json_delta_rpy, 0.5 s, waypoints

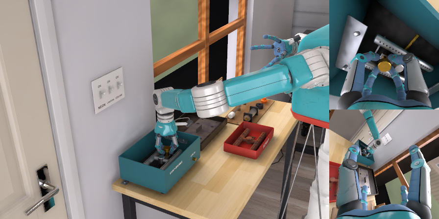R 341 -11 349, 34 94 -7, 94 -33 9, 126, tips 0 -73 123, 72 0 123, 0 72 123, -72 0 123. L 467 451 68, -1 0 -100, -100 4 1, 29, tips 0 21 121, 22 0 122, 0 -22 122, -21 0 122. Base. Camera -396 1367 824, 62 -66 -42, -74 -67 -4

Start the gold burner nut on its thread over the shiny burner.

{"right": {"position": {"x": 0.0, "y": -0.1, "z": 0.0}}, "left": {"position": {"x": 0.3, "y": 0.6, "z": 1.7}, "rotation": {"roll": 0.3, "pitch": -0.4, "yaw": 66.3}, "grip": 0.22, "thumb": {"thumb_x": 0.0, "thumb_y": -1.0, "thumb_z": 0.6}, "index": {"index_x": -0.5, "index_y": 0.0, "index_z": 0.0}, "middle": {"middle_x": 0.0, "middle_y": 0.3, "middle_z": -0.3}, "ring": {"ring_x": 0.9, "ring_y": 0.0, "ring_z": 0.3}}, "base": {"forward": 0.2, "left": 0.0, "turn_left": 0.0}}
